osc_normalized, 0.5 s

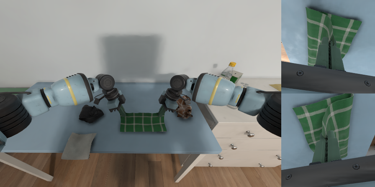R 564 -107 878, -11 34 -93, -99 -6 10, 2. L 565 93 879, -12 -33 -94, 99 -6 -10, 2. Base. Head 0 40. Camera 190 0 1341, 77 0 -64, 0 -100 0

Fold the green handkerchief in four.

[0.149, -0.004, -0.172, 0.007, 0.241, 0.002, 1.00, 0.158, -0.002, -0.171, -0.001, 0.232, -0.001, 0.99, 0.000, 0.000, 0.000, 0.000, 0.000]
